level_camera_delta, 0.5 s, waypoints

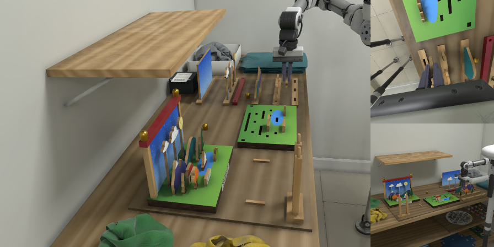R 359 506 1318, 0 100 0, -96 0 27, 7. Base. Camera 635, -4 45 89, 100 9 0

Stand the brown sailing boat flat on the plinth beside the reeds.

R440515367500500500493
